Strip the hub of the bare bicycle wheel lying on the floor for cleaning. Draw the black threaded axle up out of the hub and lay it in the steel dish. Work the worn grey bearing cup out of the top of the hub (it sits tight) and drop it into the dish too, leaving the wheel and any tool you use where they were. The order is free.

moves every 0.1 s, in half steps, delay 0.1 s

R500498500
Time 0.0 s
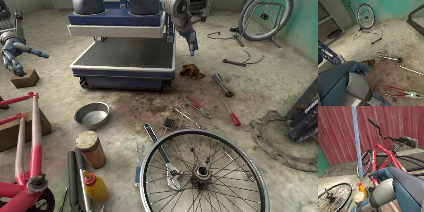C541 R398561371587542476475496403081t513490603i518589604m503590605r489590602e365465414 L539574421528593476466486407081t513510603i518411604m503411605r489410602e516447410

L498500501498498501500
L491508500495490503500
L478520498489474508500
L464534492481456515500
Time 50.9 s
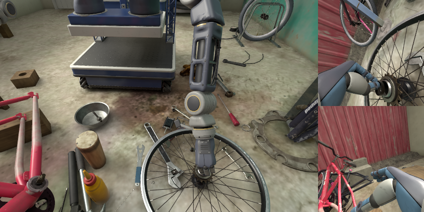C541 R339550397555541427425486436081t513490603i518589604m503590605r489590602e348458443 L534623308527595486521508597000t513468604i515458605m505463555r492465548e530517391

hold
hold
L501482502
L499462503
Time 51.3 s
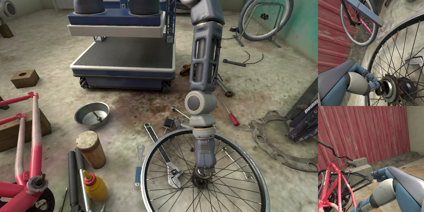C541 R339550397555541427425486436081t513490603i518589604m503590605r489590602e348458443 L534623308527595486522508597000t513468604i515458605m505463555r492465549e530517391

L497442504
L489434508500502500500e506434503
L467440523500508500500e508434507
L443456538500512500500e511442512
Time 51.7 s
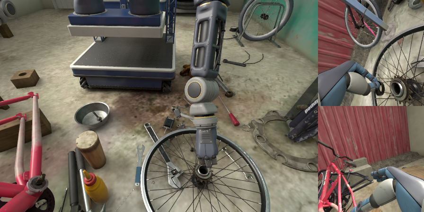C541 R339550397555541427425486436081t513490603i518589604m503590605r489590602e348459443 L532611310527595485523508597000t513468604i515458605m505463555r492465549e531506391

L428468548500516500500e508452511
L421480555501518502500
L417482557499518503500
L420484558499518503500
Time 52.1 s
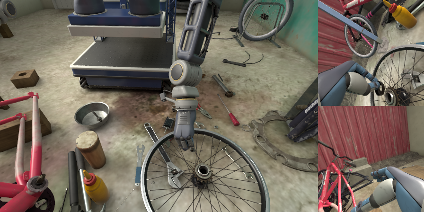C541 R339550397555541427425486436081t513490603i518589604m503590605r489590602e348459443 L516605320525595482534508593000t513468604i515458605m505463555r492465549e532494393

L419484556500518500500
L419484556500518500500
L417486557499518503500e489486497
L417490557499518503500e491492496
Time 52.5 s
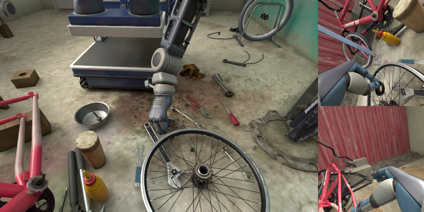C541 R339550397555541427425486436081t513490603i518589604m503590605r489590602e348459443 L498602333522595479547509588000t513468604i515458605m505463555r492465549e530488393

L417492557500518500500e484496491
L419496556500518500500e480500488
L420500558499518503500t501494499i500503499e476506486
L418502559499518503500e469510481
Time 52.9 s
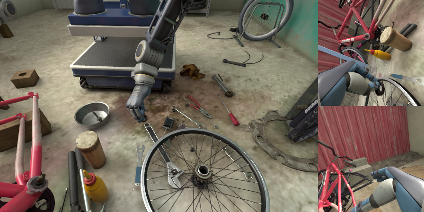C541 R339550397555541427425486436081t513490603i518589604m503590605r489590602e348459443 L480601345518595475558510581000t513468604i515458605m505463555r492465549e527487392

L418506559500518500500e465516478
L419510556500518500500t502494498i501505498
L419514556501518502500t501494498
L420516558499518503500t501495498i501504499
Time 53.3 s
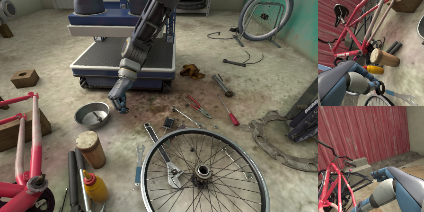C541 R339550397555541427425486436081t513490603i518589604m503590605r489590602e348459443 L462603358514595473568510572000t514467605i514458605m505463555r492465549e520490387

L420520558498518501500i500503499m500500501r500500501
L422522557500516500500e451544477
L423526556500516500500m500500502r500500501
L423528556498516501500t499496500r500500502
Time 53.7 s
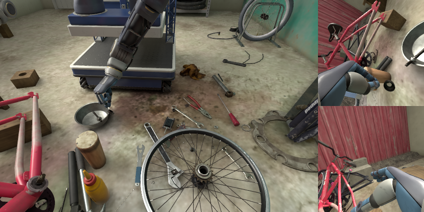C541 R339550397555541427425486436081t513490603i518589604m503590605r489590602e348458443 L445607370510595471577511563000t514466604i514460605m505463556r492465550e509498382

L423530556498518501500t499495499i500502499m500500502
L438524545499514503500
L470510521t500495499i500500501m500500502r500501502
L494500506500502500500m500500503r500501502
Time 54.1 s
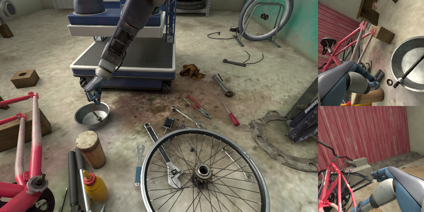C541 R339550397555541427425486436081t513490603i518589604m503590605r489590602e348459443 L431613381505595470583512554000t513468605i514459605m505463558r492465551e496509379

Lt500489497i501507498e505504502
Lt500493498i501506498m500500498r500499498
hold
L500498500i501506498
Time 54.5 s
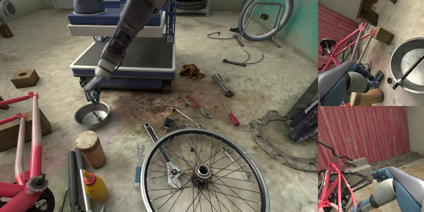C541 R338550397555541427425486436081t513490603i518589604m503590605r489590602e347458443 L431613381506595470584512554000t512465605i514457606m505463559r492465552e496510379

Lt501495498
Li501505498
L499498498500502500500t501496498
L496502493500506500500t500500499i500501500m500500501r500501501
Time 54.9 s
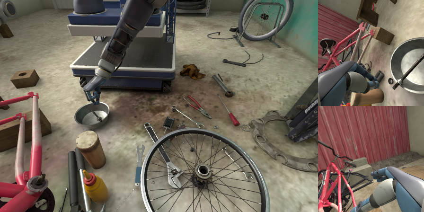C541 R339550397555541427425486436081t513490603i518589604m503590605r489590602e347458443 L431613381506595470584512553000t512465605i514457605m505463557r492465551e496510379

L492508486499512498500t500506500i499494501m500500503r500501503
L486514474499522498500t500509500i499490500m500500505r500501504
L481520465499530498500i499490500r500500504
L480522459499534498500i499494499m500500502r500500502
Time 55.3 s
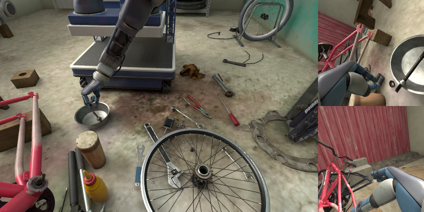C541 R339550397555541427425486436081t513490603i518589604m503590605r489590602e347458443 L428616376503595469590511543002t512472604i513451606m505463561r492466554e495508378

L478522460500536500500
L479524461500536500500
L482528462499536498500
L482534462499536498500
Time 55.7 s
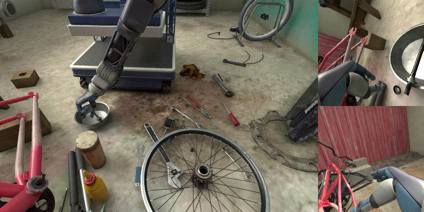C541 R339550397555541427425486436081t513490603i518589604m503590605r489590602e347458443 L423621368495595469598510517007t512475604i513447606m505463562r492466555e495510378

L483546464499534498500
L486562471501530497500
L488570479501526497500
L495558487500520500500
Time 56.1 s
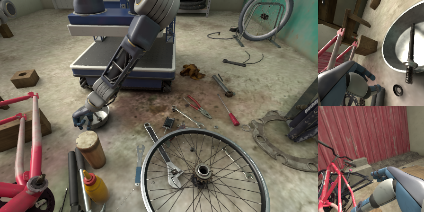C541 R339550397555541427425486436081t513490603i518589604m503590605r489590602e347458443 L419633361490595471599508493007t512475604i513447606m505463562r492466555e498523380

L498536492498512501500t500499500
L498516496500506500500
L498502501500502500500
hold
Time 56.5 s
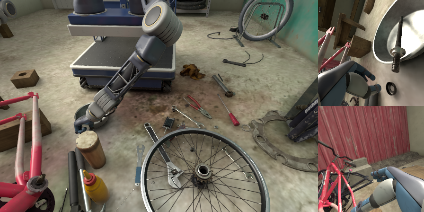C541 R339550397555541427425486436081t513490603i518589604m503590605r489590602e347458443 L419640359488595472598508485006t513474604i513447606m505463562r492466555e502539385

hold
hold
L500502500
L502514499
L502526499
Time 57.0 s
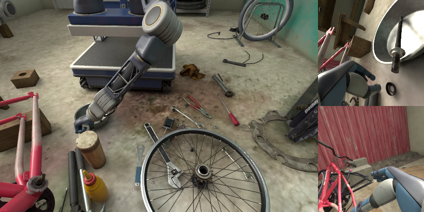C541 R339550397555541427425486436081t513490603i518589604m503590605r489590602e347458443 L419641359488595472598508485006t513474604i513447606m505463562r492466555e502539385

L502526499
L503524501
L502520499
L500518500
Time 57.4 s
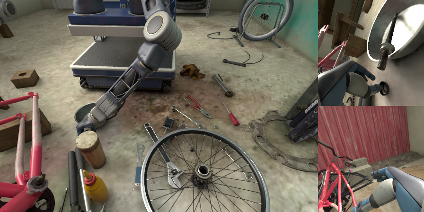C541 R339550397555541427425486436081t513490603i518589604m503590605r489590602e347458443 L419646359488595472598508485006t513474604i513447606m505463562r492466555e503546388

L500510500
hold
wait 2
Lt500496500i501505500
hold
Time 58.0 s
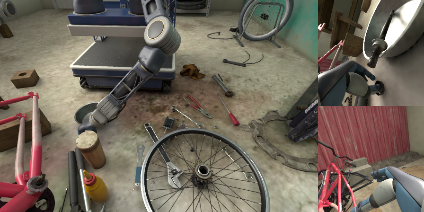C541 R339550397555541427425486436081t513490603i518589604m503590605r489590602e347458443 L419649359488595472598508485006t513473604i513447606m505463562r492466555e503549390

Lt500496500i501505500
Lt500496500i500505500
Lt500496500i500506500
Lt500496500i500506499
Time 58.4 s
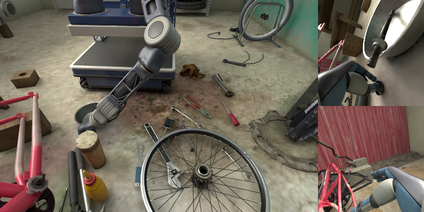C541 R339550397555541427425486436081t513490603i518589604m503590605r489590602e347458443 L419649359488595472598508485000t512470604i514453606m505463562r492466555e503549390

Lt500496500i501504499
Lt500499499i500503499
Lt501494498i501506498m500500499r500500499
Lt501491497i501509497m500500497r500500497
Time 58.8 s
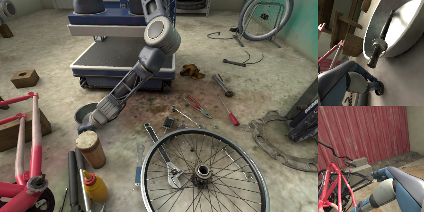C541 R339550397555541427425486436081t513490603i518589604m503590605r489590602e347458443 L419649359488595472598508485000t512468605i514457605m505463562r492466555e503549390

Lt501491497i501506498
L500496500t501494498i500503499m500500497
L500490500m500500497r500500498
L500484500
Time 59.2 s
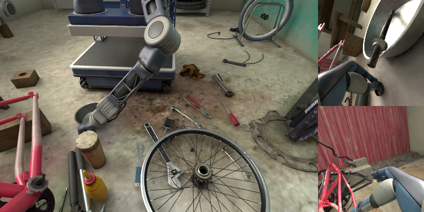C541 R339550397555541427425486436081t513490603i518589604m503590605r489590602e347458443 L419649359488595472598508485000t512467604i514458605m505463559r492466553e503549390

L500482500r500499498
L501482502
L499482503
L500486500
